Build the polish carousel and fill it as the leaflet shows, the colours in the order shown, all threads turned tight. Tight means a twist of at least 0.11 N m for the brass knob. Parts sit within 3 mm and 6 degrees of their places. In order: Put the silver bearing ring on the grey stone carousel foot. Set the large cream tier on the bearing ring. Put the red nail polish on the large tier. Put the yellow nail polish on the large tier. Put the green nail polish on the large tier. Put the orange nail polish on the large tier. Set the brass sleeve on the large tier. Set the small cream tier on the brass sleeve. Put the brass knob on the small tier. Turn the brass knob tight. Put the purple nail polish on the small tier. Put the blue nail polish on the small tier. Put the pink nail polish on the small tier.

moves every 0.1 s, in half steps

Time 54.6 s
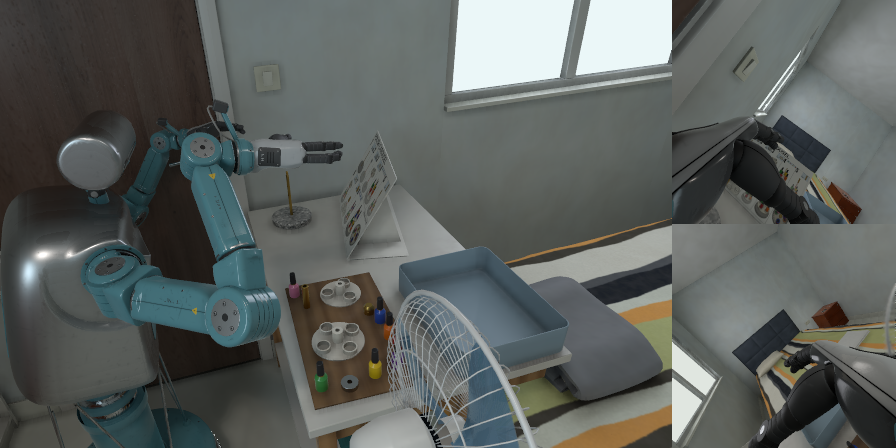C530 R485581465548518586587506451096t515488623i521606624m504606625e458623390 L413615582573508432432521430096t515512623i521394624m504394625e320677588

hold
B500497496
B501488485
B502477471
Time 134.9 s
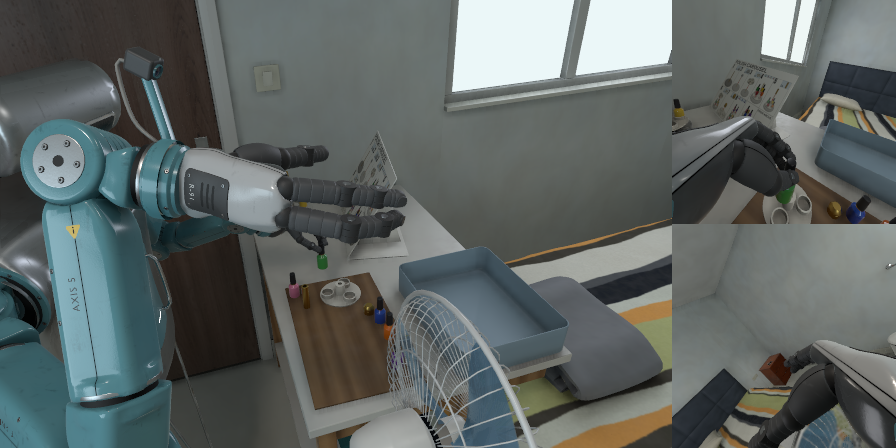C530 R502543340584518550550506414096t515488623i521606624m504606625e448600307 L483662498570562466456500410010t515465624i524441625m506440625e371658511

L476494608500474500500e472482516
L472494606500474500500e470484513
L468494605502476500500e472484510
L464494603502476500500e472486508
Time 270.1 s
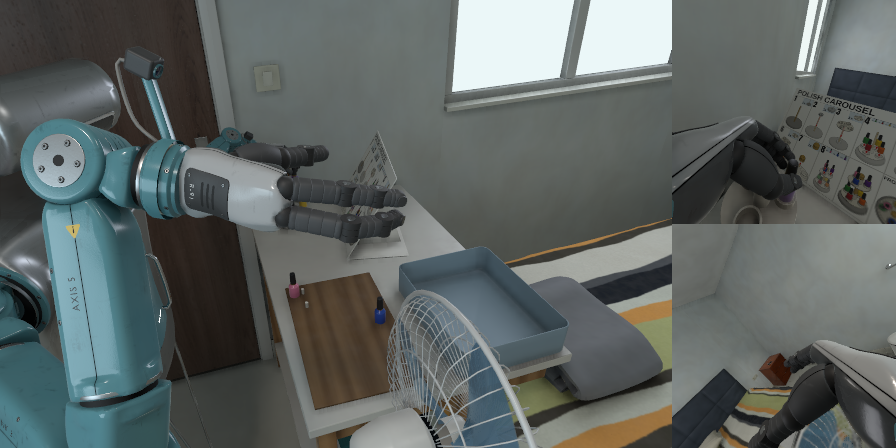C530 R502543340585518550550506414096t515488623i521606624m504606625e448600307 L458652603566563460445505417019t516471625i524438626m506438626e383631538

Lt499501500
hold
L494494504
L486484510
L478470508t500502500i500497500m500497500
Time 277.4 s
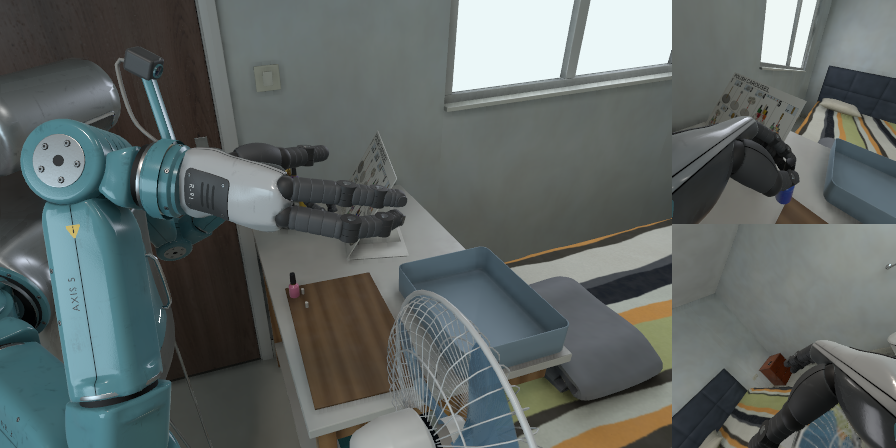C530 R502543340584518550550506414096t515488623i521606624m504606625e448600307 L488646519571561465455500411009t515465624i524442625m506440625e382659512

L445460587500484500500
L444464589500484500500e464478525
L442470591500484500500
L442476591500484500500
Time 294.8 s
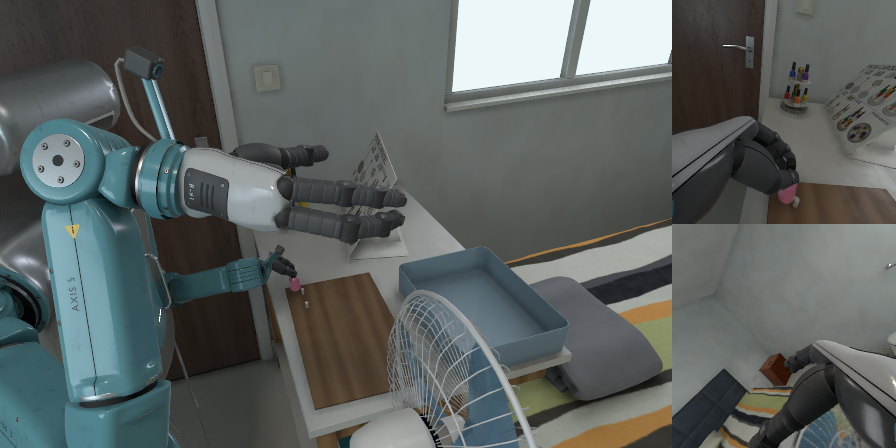C530 R502543339585518550550506414096t515488623i521606624m504606625e448600307 L462680501564565540553500415009t515464624i524440625m506441625e376669473

L515440572500494500500e537502535
L517442588502492500500e541500545
L518446596502492500500e545496547
L518448598500492500500e547492547
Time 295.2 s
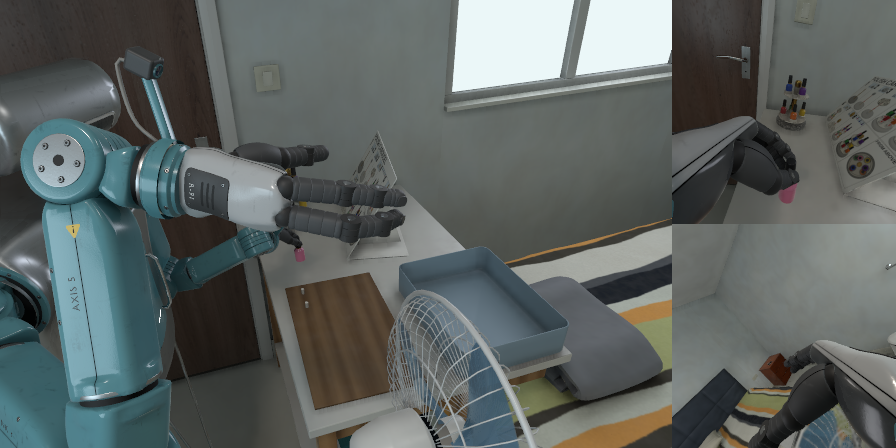C530 R502543340584518550550506414096t515488623i521606624m504606625e448600307 L465670518562565543557500418009t515464624i524440625m506441625e384669481

L518448596500492498500e547490549
L516446596502490498500e547486551
L512446598502490500500e551486537
L508446600500492500500e552486525
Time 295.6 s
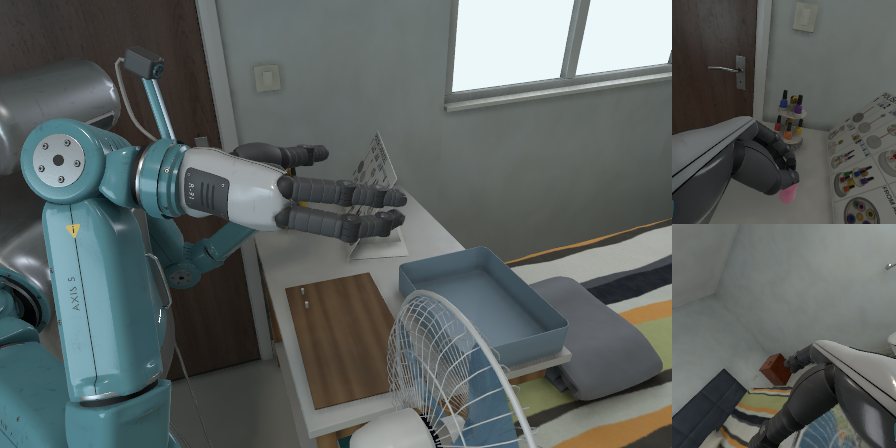C530 R502543340584518550550506414096t515488623i521606624m504606625e448600307 L469658539560565547562500422009t515464624i524440625m506441625e395667490

L504448598500492500500e547482533
L500448598502492500500e539474549
L496448598502492500500e533470555
L490448598500492500500e531468557
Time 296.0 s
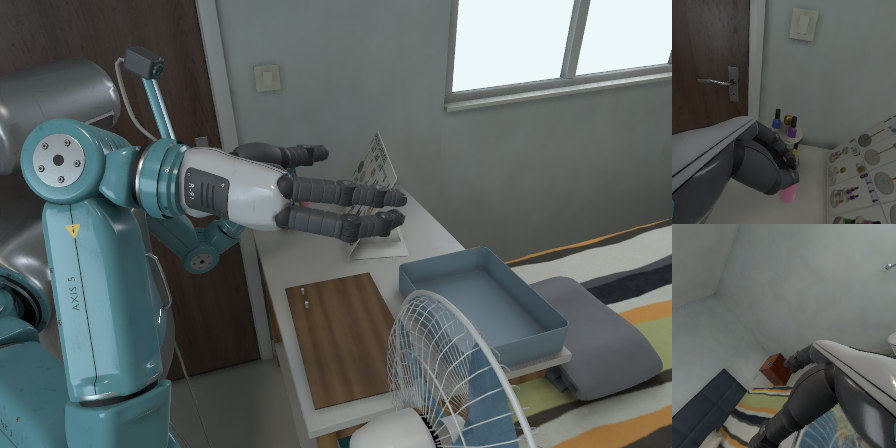C530 R502543340584518550550506414096t515488623i521606624m504606625e448600307 L468646562556565551567500426009t515464624i524440625m506441625e403662499

L486446596500490500500e527464556
L482446596502490500500e523462556
L478446596502492500500e517460554
L472448596500492500500e513460552
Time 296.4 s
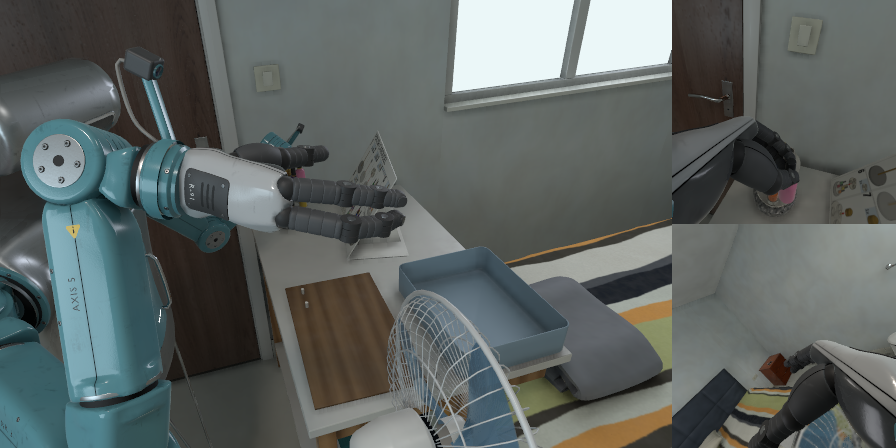C530 R502543340584518550550506414096t515488623i521606624m504606625e448600307 L465637580553565554571500430009t515464624i524440625m506441625e409654511

L470448596500492498500e511456552
L470450594500492498500e509452552
L470452594502490500500e507450550
L468460595502490500500e505448546
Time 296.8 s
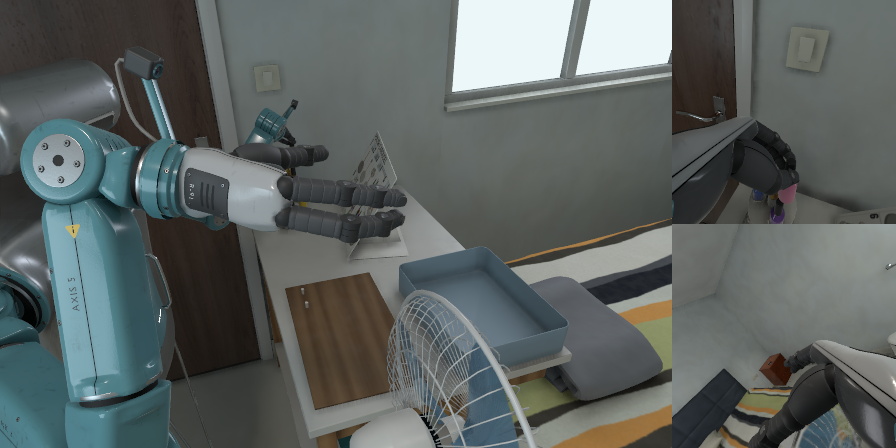C530 R502543340584518550550506414096t515488623i521606624m504606625e448600307 L458625603549565558576500435009t515464624i524440625m506441625e411644522

L471486584502492500500e497464534
L479522564502494500500
L487554538
L494572516t500487496m500508497
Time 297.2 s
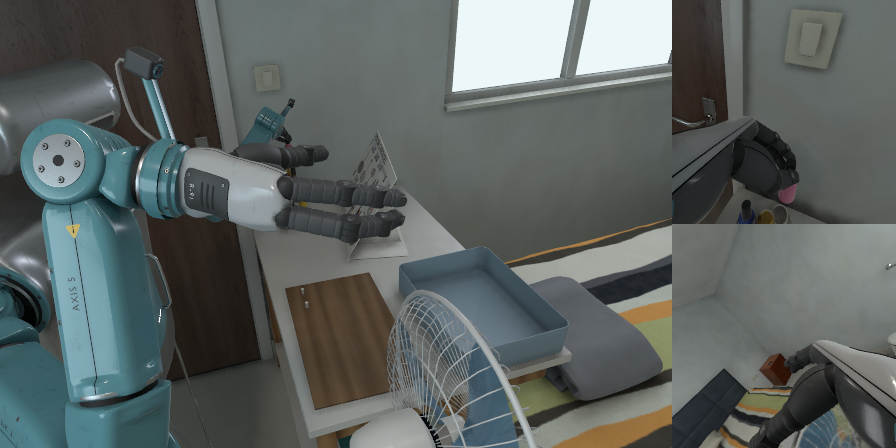C530 R502543340584518550550506414096t515488623i521606624m504606625e448600307 L454631615548565560578500438009t515464624i524440625m506441625e410640526

L498576504
L500572500
L502558500
L500538500
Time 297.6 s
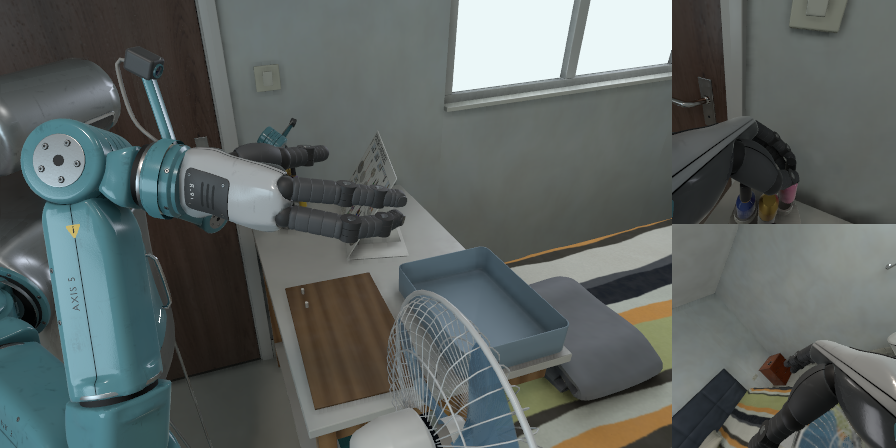C530 R502543340584518550550506414096t515488623i521606624m504606625e448600307 L454644615548564560578500438009t515465625i524440625m506441626e407646522

L500520498
L500510498
L500504500
L500502500
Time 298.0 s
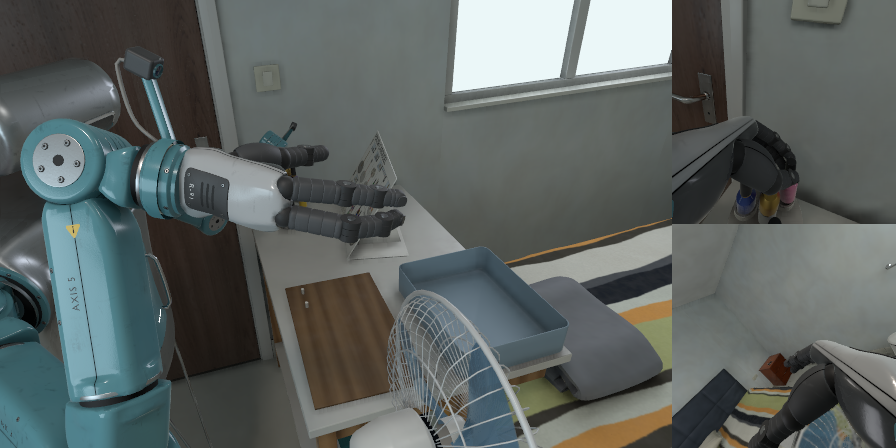C530 R502543340585518550550506414096t515488623i521606624m504606625e448600307 L454646615547564560578500438009t515465625i524440625m506441626e406647521

hold
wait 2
L502500500500500502500
L502504502500500506500
L502506504500500508500e498494508
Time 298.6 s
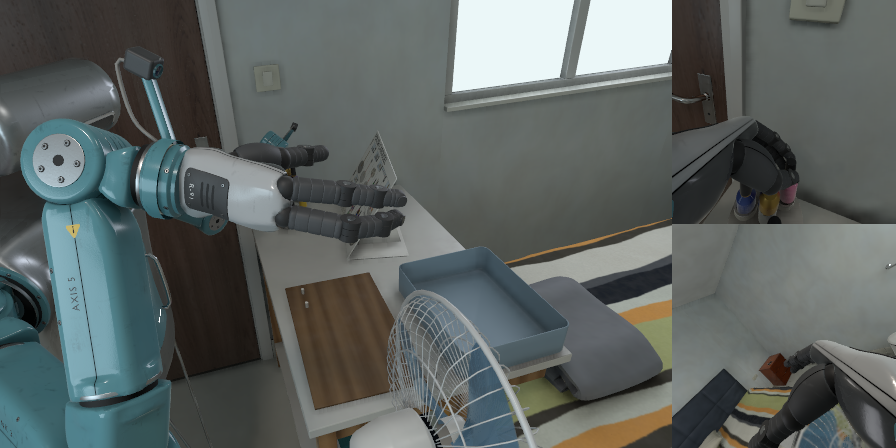C530 R502543340585518550550506414096t515488623i521606624m504606625e448600307 L454647615546565560578502438009t515465625i524440625m506441626e407647521

L502506502500500508500e496494508
L502508500
L502510500
L500512500
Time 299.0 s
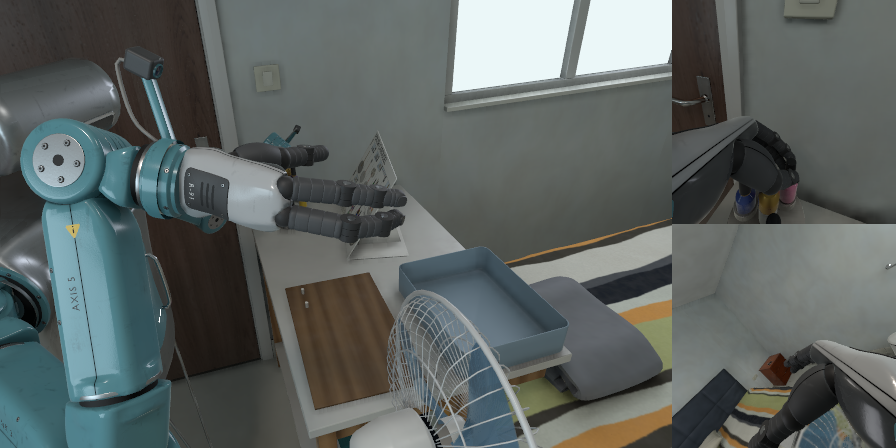C530 R502543340584518550550506414096t515488623i521606624m504606625e448600307 L454648616544567560578505438009t515465625i524440625m506441626e406646522

L500512500
L500512500
L500510500
L500508500
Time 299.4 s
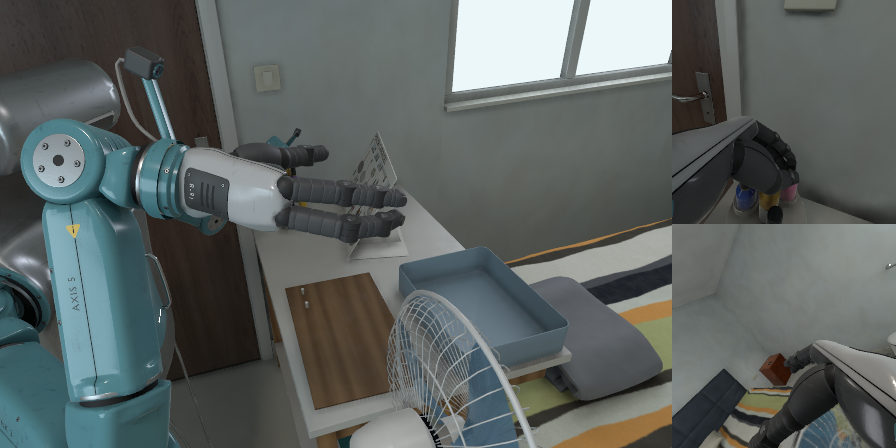C530 R502543340584518550550506414096t515488623i521606624m504606625e448600307 L454651616544567560578504438009t515465625i524440625m506441626e406647521

hold
hold
Lt500493498i500503499m500504498
Lt499500500i499500500m500501500
Lt500501500i500499500m500499500
